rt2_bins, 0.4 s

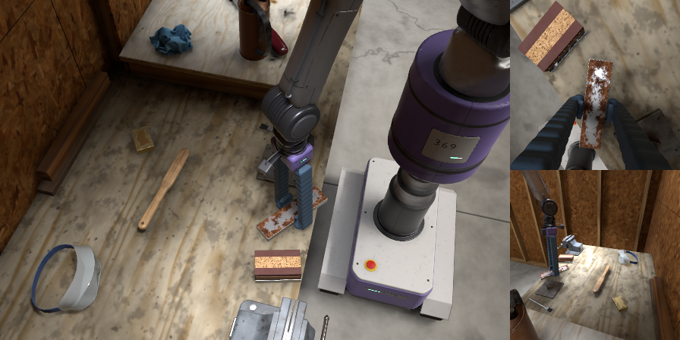R 410 -369 26, -8 6 -100, -62 -79 0, 49. Camera 1052 -299 1139, -55 -15 -83, -25 97 0

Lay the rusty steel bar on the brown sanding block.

0 128 128 141 128 128 128 208
